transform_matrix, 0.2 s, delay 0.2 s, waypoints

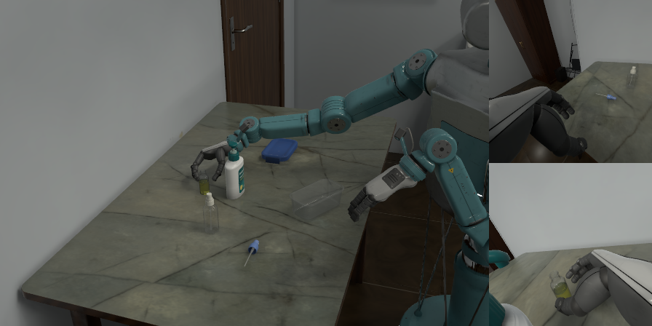R 682 -510 49, 54 67 -52, 78 -63 0, 41, tips 15 20 124, 21 76 125, 4 77 125. L 488 31 173, 12 -46 -88, -97 -25 0, 50, tips 15 -15 124, 21 -79 125, 4 -80 125. Camera 1168 910 866, -35 -81 -46, -91 42 -4
right matrix: 0.327 0.778 0.536 0.682 0.401 -0.628 0.667 -0.510 0.856 -0.003 -0.517 0.049; gripper: 0.041; thumb: 0.015 0.020 0.124; index: 0.021 0.076 0.125; middle: 0.004 0.077 0.125
left matrix: 0.223 -0.967 0.122 0.488 -0.850 -0.254 -0.461 0.031 0.477 -0.001 -0.879 0.173; gripper: 0.050; thumb: 0.015 -0.015 0.124; index: 0.021 -0.079 0.125; middle: 0.004 -0.080 0.125

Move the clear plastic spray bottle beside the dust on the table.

right matrix: 0.327 0.778 0.537 0.693 0.402 -0.628 0.666 -0.497 0.855 -0.002 -0.518 0.039; gripper: 0.042; thumb: 0.015 0.019 0.124; index: 0.021 0.075 0.125; middle: 0.004 0.075 0.125
left matrix: 0.222 -0.968 0.119 0.488 -0.853 -0.252 -0.456 0.031 0.472 0.000 -0.882 0.172; thumb: 0.015 -0.014 0.124
